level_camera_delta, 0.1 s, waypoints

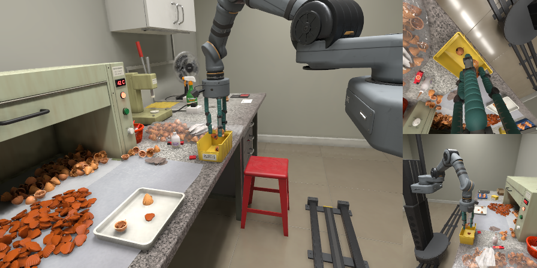R 43 302 917, -1 100 1, 94 1 -33, 46. Base. Camera 1163, -2 32 95, 100 7 0

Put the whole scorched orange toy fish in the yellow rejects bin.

R499525500500500500499 B500500500
